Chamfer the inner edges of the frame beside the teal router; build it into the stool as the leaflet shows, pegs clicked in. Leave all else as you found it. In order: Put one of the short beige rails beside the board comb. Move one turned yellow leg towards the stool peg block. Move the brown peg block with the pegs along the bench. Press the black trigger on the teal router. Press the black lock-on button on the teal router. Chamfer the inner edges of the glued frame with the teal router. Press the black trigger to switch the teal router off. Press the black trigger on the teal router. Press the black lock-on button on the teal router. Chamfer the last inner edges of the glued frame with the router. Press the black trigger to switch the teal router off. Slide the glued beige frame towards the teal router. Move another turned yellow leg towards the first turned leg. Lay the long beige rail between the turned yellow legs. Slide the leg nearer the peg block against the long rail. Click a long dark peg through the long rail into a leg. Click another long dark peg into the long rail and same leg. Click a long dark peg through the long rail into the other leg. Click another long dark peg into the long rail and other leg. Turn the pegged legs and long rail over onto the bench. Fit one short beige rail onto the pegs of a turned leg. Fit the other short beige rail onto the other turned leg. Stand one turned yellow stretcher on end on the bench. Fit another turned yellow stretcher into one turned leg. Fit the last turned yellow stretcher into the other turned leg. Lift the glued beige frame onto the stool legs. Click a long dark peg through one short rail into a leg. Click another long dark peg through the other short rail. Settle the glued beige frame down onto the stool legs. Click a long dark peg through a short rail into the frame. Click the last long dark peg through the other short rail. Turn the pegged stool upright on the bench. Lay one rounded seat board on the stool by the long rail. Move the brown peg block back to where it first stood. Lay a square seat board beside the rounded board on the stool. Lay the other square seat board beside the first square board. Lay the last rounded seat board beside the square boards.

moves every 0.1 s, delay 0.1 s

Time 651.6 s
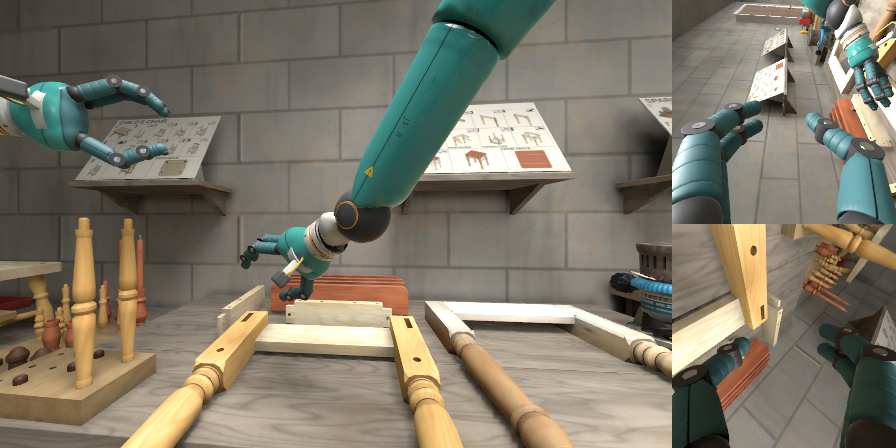C500 R470523362433547558436424488074t500454645i512544647m488545647e542440291 L433462344594500535500600500046t500532646i512469646m488469647e374509265 E508500

B498471492
B499476493
B500482495
B500489497
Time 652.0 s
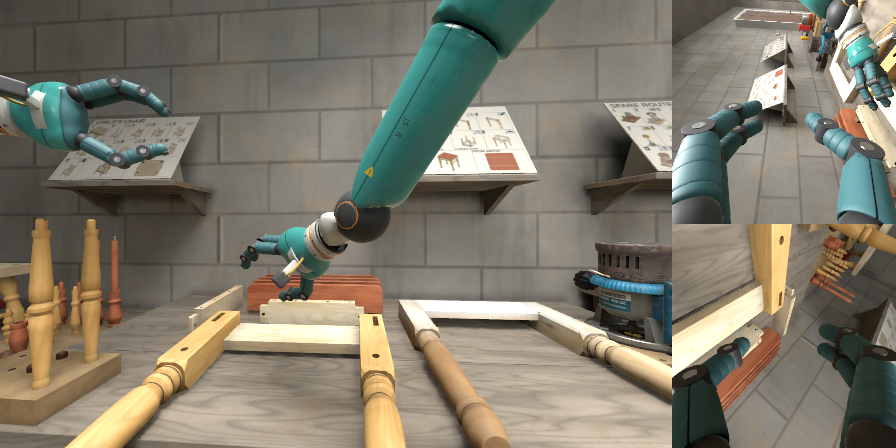C500 R470523362433547558436424488074t500454645i512544647m488545647e542440291 L433462344594500535500600500046t500532646i512469646m488469647e375510265 E508500

B500495499
B502495499
B505490497
B509483495
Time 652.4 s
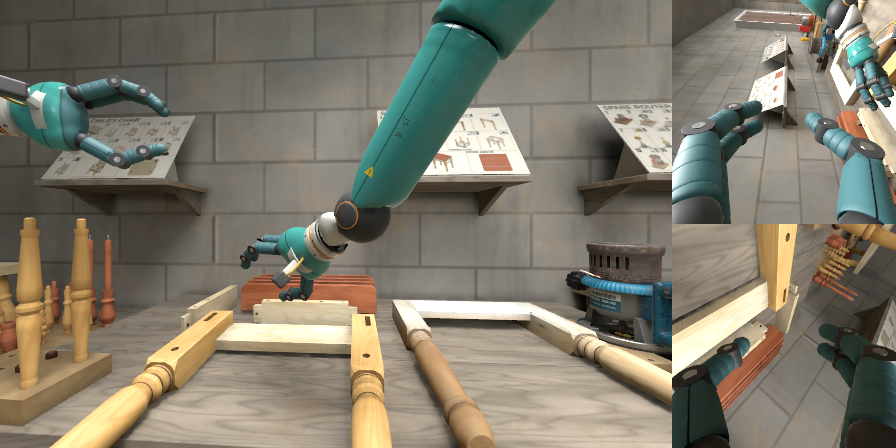C500 R470523362434547558436424488074t500454645i512544647m488545647e544441291 L433462344594500535500600500046t500532646i512469646m488469647e376510265 E508500

B513475493
B516471492
B517468491
B517468491
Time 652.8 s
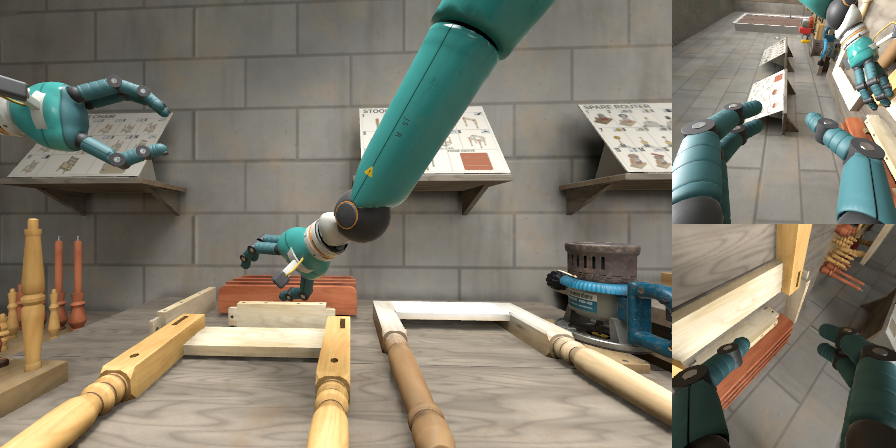C500 R470523362434547558436424488074t500454645i512544647m488545647e542440290 L433462344594500535500600500046t500532646i512469646m488469647e374510264 E508500

B516469492
B514473493
B512478494
B508485495
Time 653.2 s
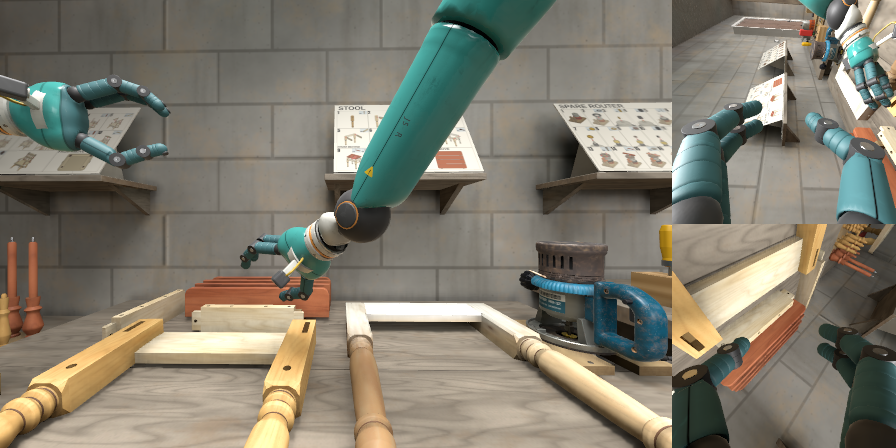C500 R470523362433547558436424488074t500454645i512544647m488545647e542440290 L433462344594500535500600500046t500532646i512469646m488469647e374509265 E508500

B504492497
B503496499
B509493498
B519486496
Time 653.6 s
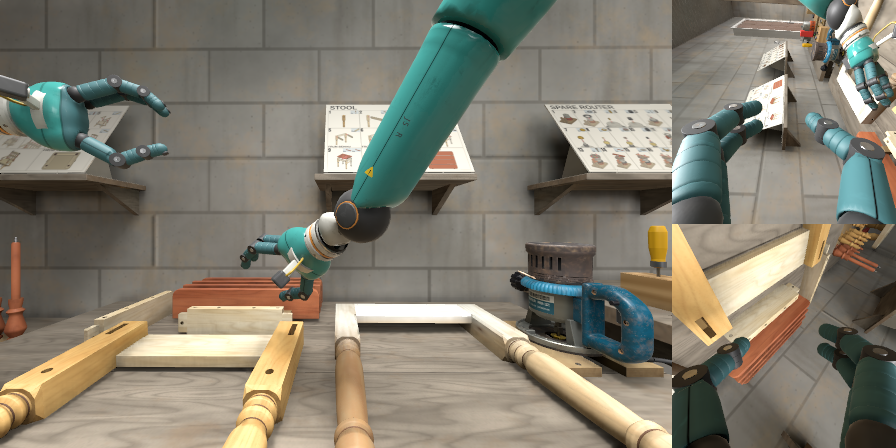C500 R470523362433547558436424488074t500454645i512544647m488545647e544441291 L433462344594500535500600500046t500532646i512469646m488469647e376510265 E508500

B528478493
B535472491
B539469490
B539468491
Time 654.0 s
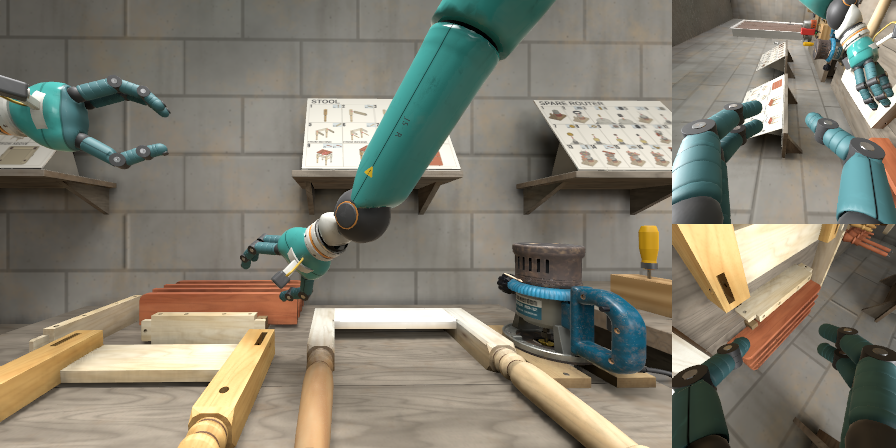C500 R471523362434547558436424488074t500454645i512544647m488545647e542440289 L433462344594500535500600500046t500532646i512469646m488469647e374510263 E508500

B536471491
B532474492
B525480494
B516488496
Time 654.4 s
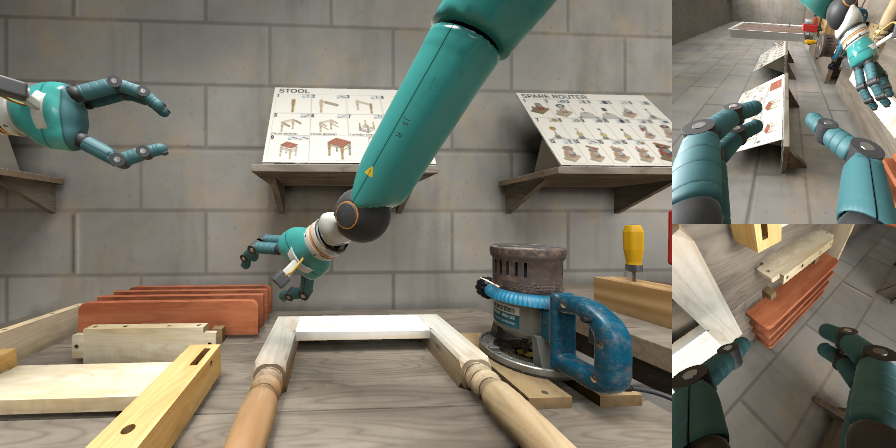C500 R470523362433547558436424488074t500454645i512544647m488545647e542440289 L433462344594500535500600500046t500532646i512469646m488469647e374509264 E508500

B506495498
hold
hold
hold
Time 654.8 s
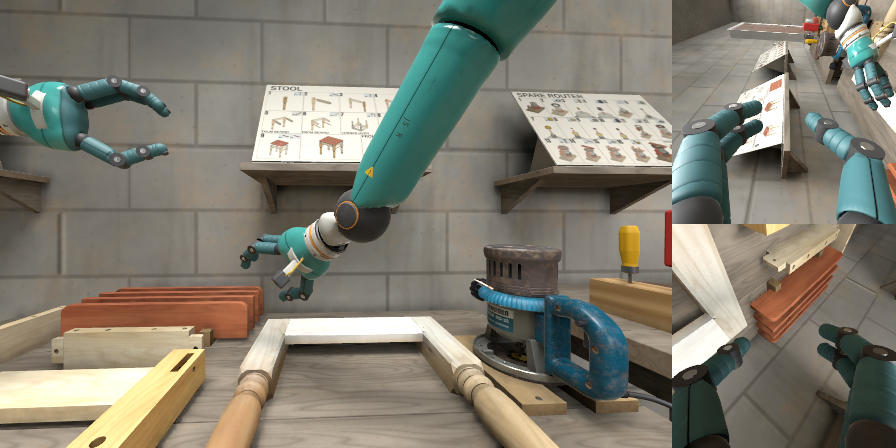C500 R470523362433547558436424488074t500454645i512544647m488545647e544441291 L433462344594500535500600500046t500532646i512469646m488469647e376510266 E508500

hold
hold
hold
R499499499 L504511503495501505500
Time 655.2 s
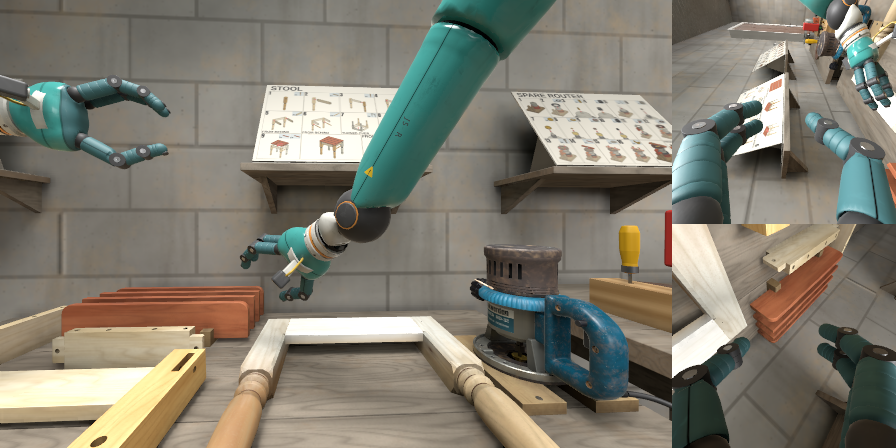C500 R470523362433547558436424488074t500454645i512544647m488545647e544440291 L433462344594500535500600500046t500532646i512469646m488469647e376510265 E508500

R499498499499500501500e506500501 L509523507488503510500
R498498499498500502500e510503503 L511532511483503514500
R498497498498501503500e510503503 L511539512480503518500
R498497498498501503500 L506542511479501519500
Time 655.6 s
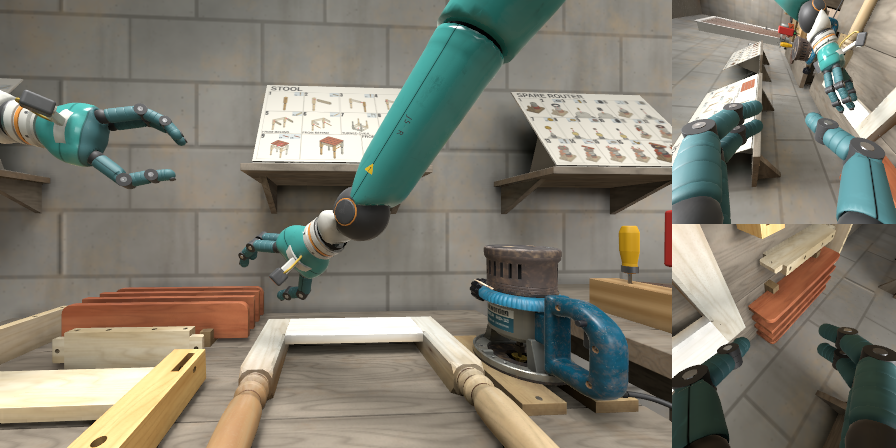C500 R470522361433547557437423490074t500454645i512544647m488545647e546441291 L437474347593522529483597481046t500532646i512469646m488469647e374503267 E508500

R497497498497500502500 L500541510479498520500
R497497498497500502500e510504503 L494540509479496520500
R498496498498500503500e511504503 L490539508479494519500
R498497497498500503500e510503502 L486538508479492519500
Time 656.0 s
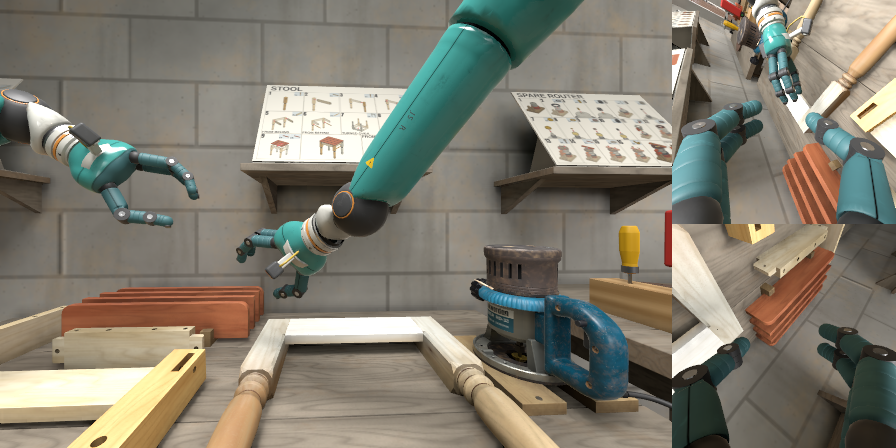C500 R469521360431546556440420493074t500454645i512544647m488545647e550442292 L436493351581556519458577451046t500532646i512469646m488469647e373491272 E508500

R498497498498500503500e509505503 L482536507480490519500
R498497498498500502500e508505503 L480533506482488519500
R498497498499500502500e509504502 L478532507483487519500
R498498498499500503500 L476530507484486519500
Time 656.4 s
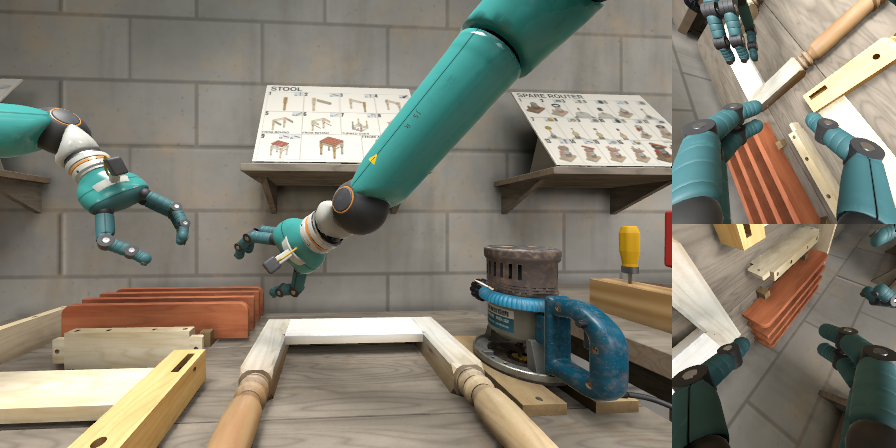C500 R468519359430545555444418495074t500454645i512544647m488545647e554444293 L427510354558581510451544425046t500532646i512469646m488469647e376484278 E508500

R498498498499500503500 L475529507485484520500
R499498498499500503500e511508503 L475528508487482520500
R499499499499500503500e512509503 L476527510489482519500
R500500499499500503500e509507502 L477527513492481520500
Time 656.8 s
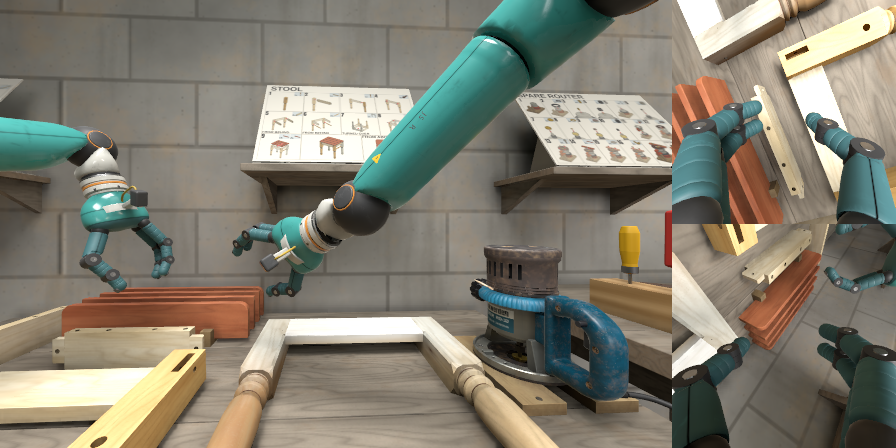C500 R467518358428543554447415497074t500454645i512544647m488545647e557446294 L415523357531595502465513407046t500532646i512469646m488469647e380482284 E508500

R500501499500500503500e507507502 L480526515495481521500
R501502499500500503500e506507502 L485527520498481521500
R501502500500500503500e505507502 L491524525502482520500
R501504500500500502500e503507502 L498515524505487515500
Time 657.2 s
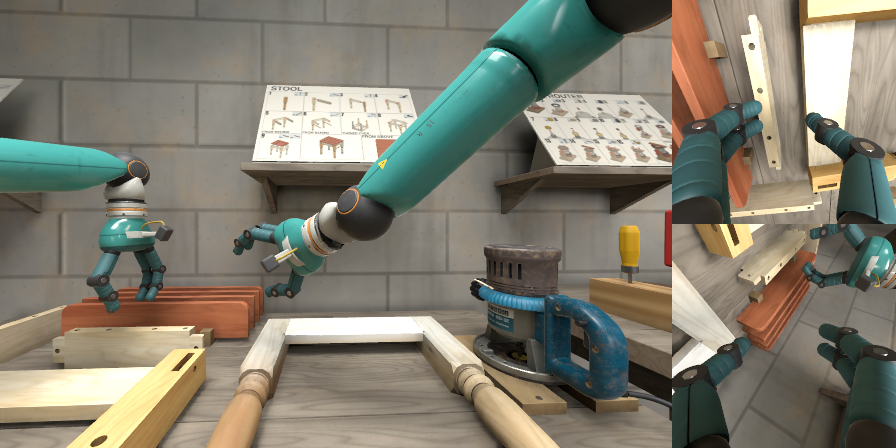C500 R467518358426540554451413497074t500454645i512544647m488545647e560449295 L406534365501600500492500400046t500532646i512469646m488469647e388483292 E508500

R500502500501500501500 L503502519507493509500
L503499509
L501499503502500501500
hold
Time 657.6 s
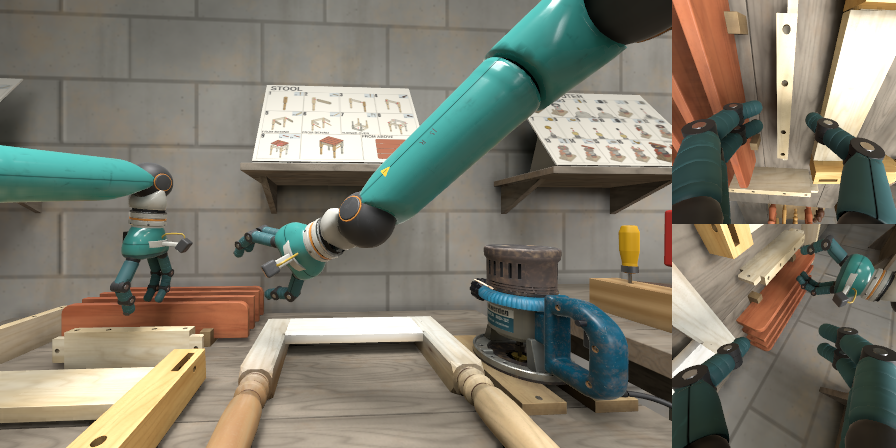C500 R467519358425538554452412497074t500454645i512544647m488545647e561451296 L406536372489599506501506400046t500532646i512469646m488469647e393485297 E508500

L500500500
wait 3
L500500499
hold
hold
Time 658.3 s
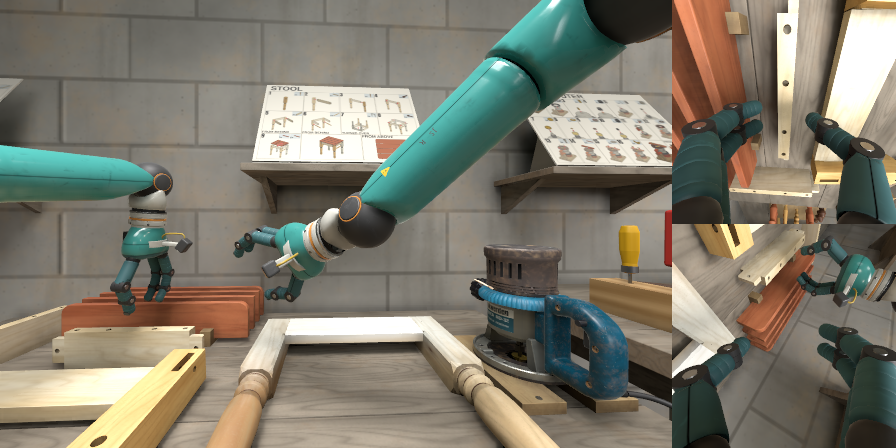C500 R467519358425538554452412497074t500454645i512544647m488545647e561451296 L406536372489599506501507400046t500532646i512469646m488469647e393485296 E508500

hold
E509500
E533501
E563503
E585504
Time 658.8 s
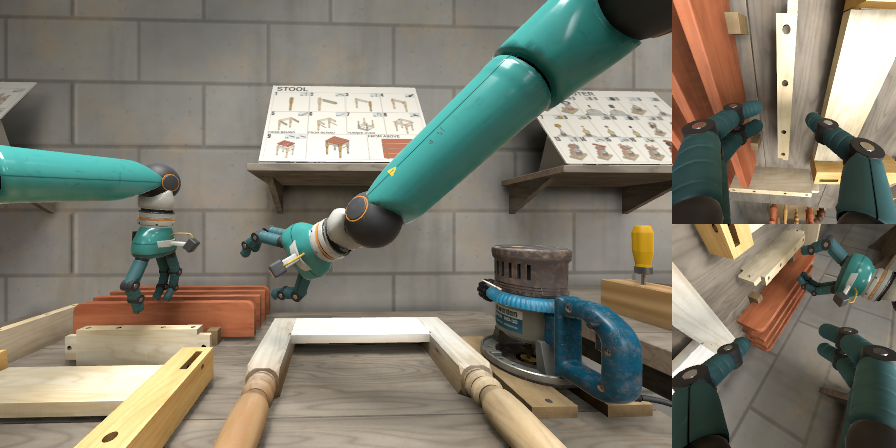C500 R473519360428538557452412499074t500454645i512544647m488545647e564450293 L412536375489599507497507400046t500532646i512469646m488469647e396485301 E510500

E589504
E571503
hold
hold
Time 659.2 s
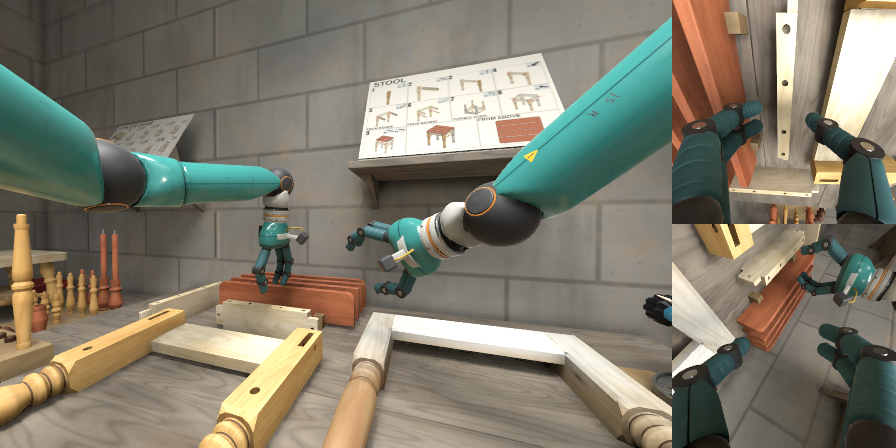C501 R521519361452538579455412516074t500454645i512544647m488545647e584450267 L470536397492599510462507408046t500532646i512469646m488469647e429484333 E531501

hold
hold
hold
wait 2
L498508501500499500500
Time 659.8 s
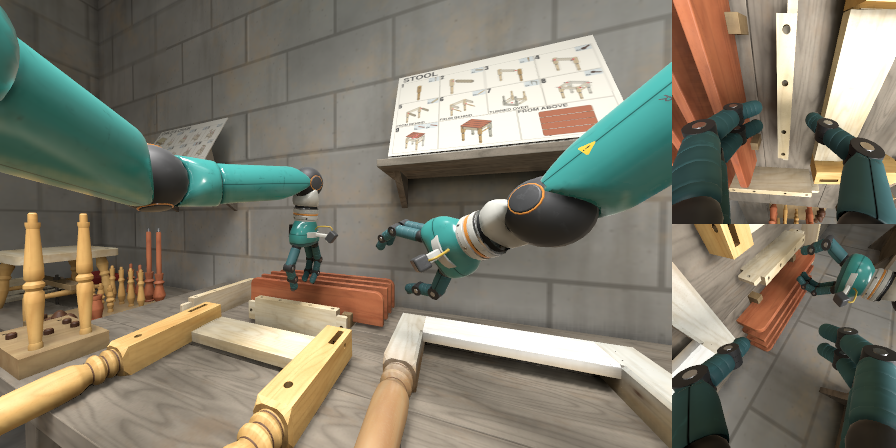C501 R530519360458538582456412518074t500454645i512544647m488545647e586450262 L481536399493599511456507410046t500532646i512469646m488469647e436484337 E534501

L496517503500498500500
R499500500 L495523503500498501500
L496524502500498501500
L497521501
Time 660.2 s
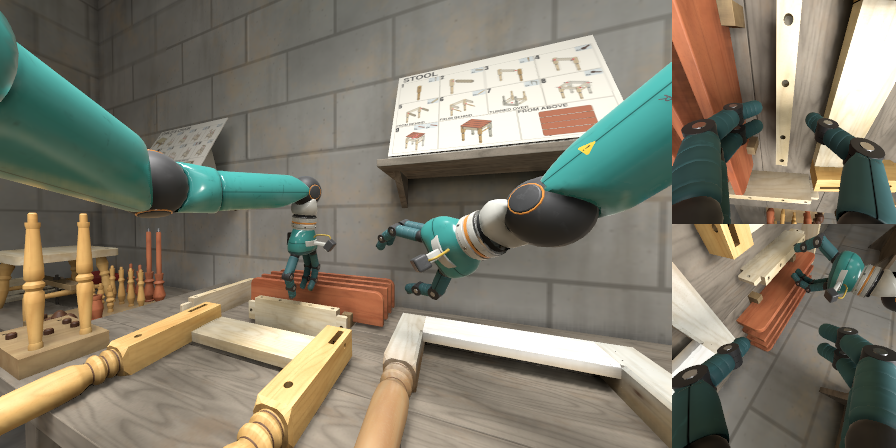C501 R530519359458538582456412518074t500454645i512544647m488545647e586450262 L480542400492599511458506409046t500532646i512469646m488469647e436487337 E534501

L498517501
L499514500
L500514500
L501512500
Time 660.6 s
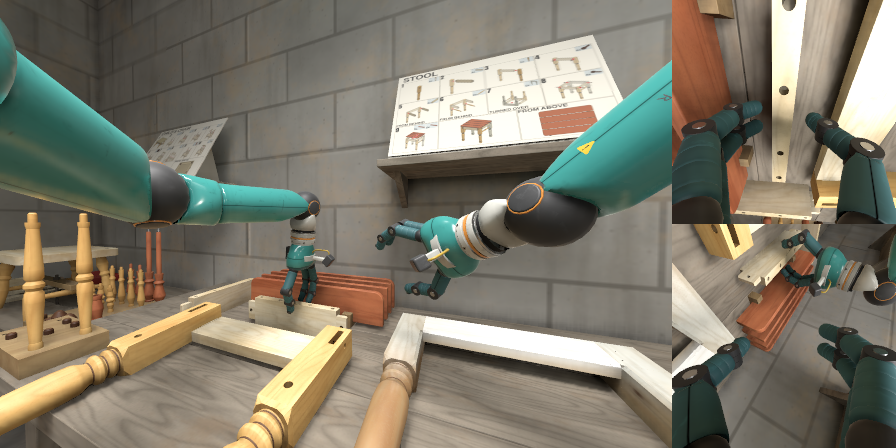C501 R530519359458538582456412518074t500454645i512544647m488545647e586450262 L479550400491599510459506409046t500532646i512469646m488469647e436491336 E534501

L501509500
hold
hold
hold
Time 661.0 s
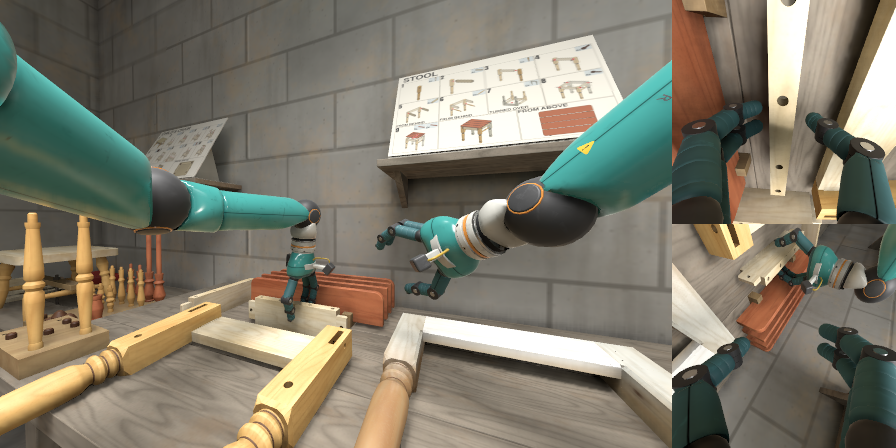C501 R530519359458538582456412518074t500454645i512544647m488545647e586450262 L479554400491599510459506409046t500532646i512469646m488469647e437493336 E534501

Lt500495500i500504500m500505500
hold
Lt500495500i500504500m500505500
Lt500495500i500504500m500505500
Lt500495500i500504500m500505500
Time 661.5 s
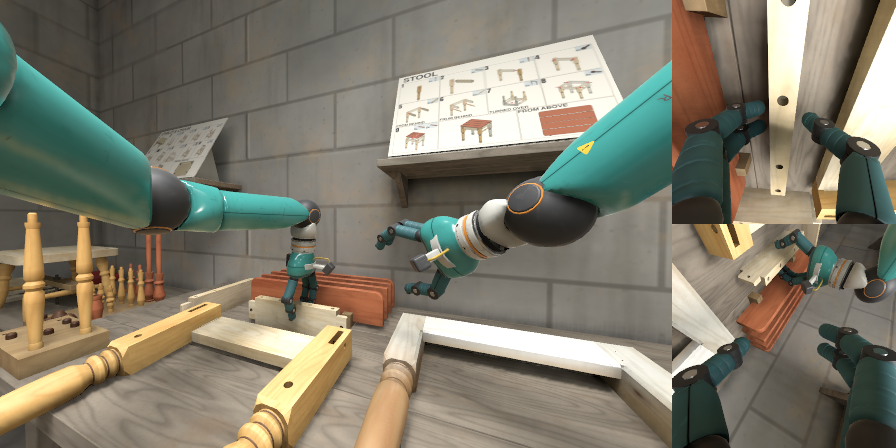C501 R530519359458538582456412518074t500454645i512544647m488545647e586450262 L479554400491599511459506409037t500528646i512473646m488474647e437493336 E534501

Lt500495500i500504500m500505500
Lt500495500i500504500m500505500
Lt500495500i500504500m500505500
Lt500495500i500504500m500505500
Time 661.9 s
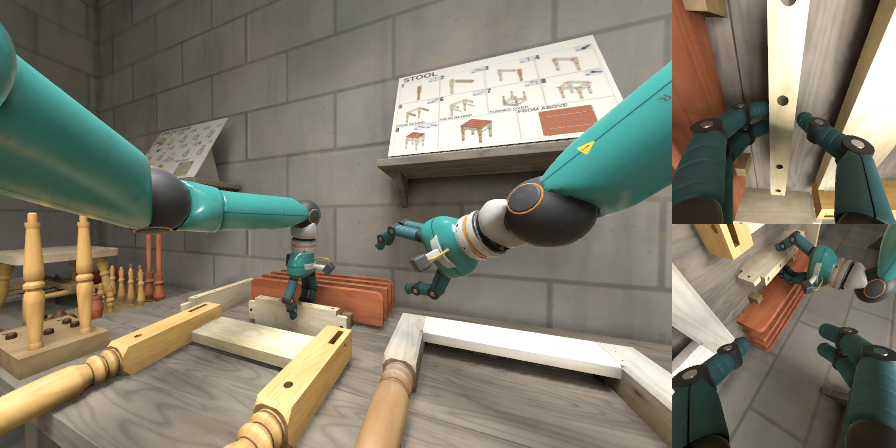C501 R530519359458538582456412518074t500454645i512544647m488545647e586450262 L479554400491599511459506409026t500522646i512477646m488479647e437493336 E534501

Lt500495500i500504500m500501500
Lt500497500i500504500m500499500
Lt500500499i500504501
Lt500494497i500503499m500506498
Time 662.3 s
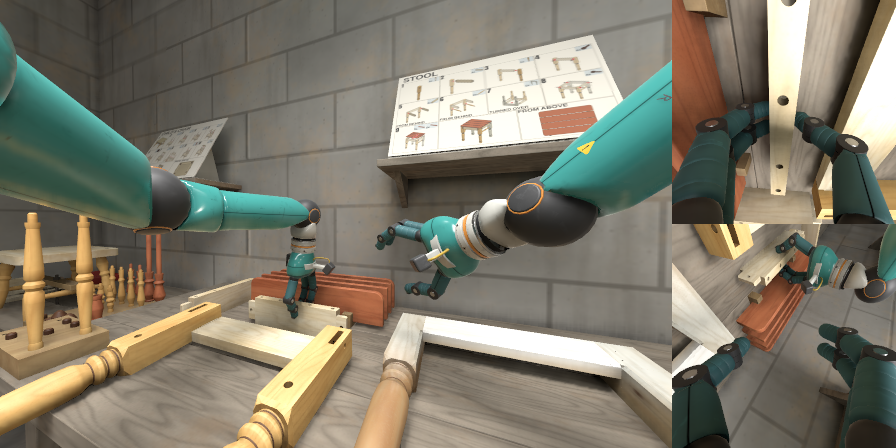C501 R530519359458538582456412518074t500454645i512544647m488545647e586450262 L479554400491599511459506409020t500518646i512481647m488480647e437492336 E534501

Lt500482492i500512495m500515495
Lt500472486i500520491m500523491
Lt500471484i500522490m500524490
L500500500
Lt500472485i500522490
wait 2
L500494500
L500488500
